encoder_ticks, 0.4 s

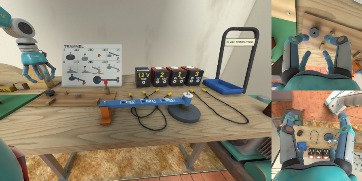R joints 96 66 -53 96 111 -116 -31, 421 -268 416, 0 0 -100, 0 100 0, 126, tips 0 -73 123, 72 0 123, 0 72 123, -72 0 123. L joints 59 117 -99 91 -63 55 -16, 229 694 113, 0 -1 -100, 99 14 -1, 56, tips 0 34 123, 34 0 123, 0 -35 123, -34 0 123. Torso joints 506. Base. Head 36 28. Camera 150 54 278, 71 52 -47, 59 -81 0
3138,2795,1442,3140,3314,733,1692,126,0,-73,123,72,0,123,0,72,123,-72,0,123,2717,3376,919,3085,1332,2675,1867,56,0,34,123,34,0,123,0,-35,123,-34,0,123,506,0,0,2048,2457,2366

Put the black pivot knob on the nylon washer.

3138,2795,1442,3140,3314,733,1692,126,0,-73,123,72,0,123,0,72,123,-72,0,123,2683,3332,884,3056,1355,2604,1845,55,0,34,123,35,0,123,0,-34,123,-34,0,123,506,0,0,2048,2457,2366
